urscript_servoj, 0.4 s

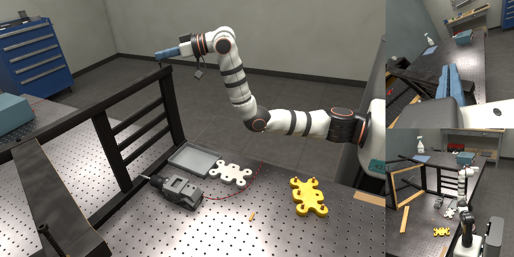R joints 96 61 71 -5 -84 1, 253 -704 369, 41 -89 -18, -91 -40 -9, 3. Torso joints 509. Camera 876 -182 627, -68 -47 -56, -51 86 -10
servoj([1.6791, 1.0652, 1.2404, -0.0959, -1.4656, 0.0224])
rq_move(247)
set_torso([0.509])

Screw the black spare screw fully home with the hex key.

servoj([1.8322, 0.7997, 0.7114, -1.0631, -1.2734, 0.4743])
rq_move(255)
